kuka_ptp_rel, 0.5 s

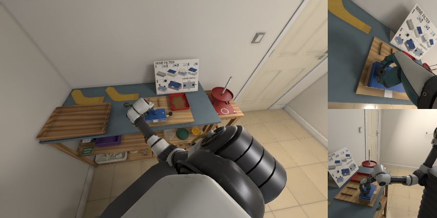R joints 17 -2 85 -28 -77 47, 518 -286 894, 1 2 -100, 69 -73 -1, 24, tips 15 27 124, 24 66 125, 6 66 125, -10 42 56, -22 41 51. Torso joints 440. Base. Head -41 50. Camera 50 -53 1539, 49 -42 -76, -65 -76 0

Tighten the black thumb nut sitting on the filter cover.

PTP_REL {A1 10.26, A2 -2.19, A3 -17.41, A4 -8.79, A5 -15.08, A6 34.10}
GRIP(8.8)
SET_thumb({thumb_x 0.3, thumb_y -2.1, thumb_z 1.0})
SET_index({index_x 0.4, index_y 1.3, index_z 0.4})
SET_middle({middle_x 0.2, middle_y 1.1, middle_z 0.1})
